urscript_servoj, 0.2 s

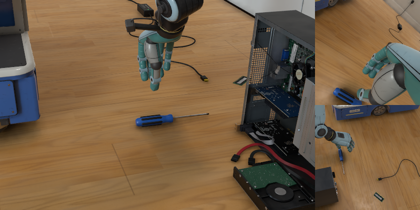R joints -68 73 53 32 49 48 -153, 349 546 116, 0 1 -100, -100 2 0, 36, tips 18 29 148, 25 83 149, 5 83 149, -15 83 145, -33 85 130. Camera 1283 237 573, -83 29 -47, 32 95 3
servoj([-1.1935, 1.2767, 0.9274, 0.5623, 0.8635, 0.8426, -2.6714])
rq_move(174)
set_thumb([0.018, 0.029, 0.148])
set_index([0.025, 0.083, 0.149])
set_middle([0.005, 0.083, 0.149])
set_ring([-0.015, 0.083, 0.145])
set_little([-0.033, 0.085, 0.130])

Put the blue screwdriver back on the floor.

servoj([-1.1901, 1.2961, 0.9186, 0.5513, 0.8636, 0.8427, -2.6705])
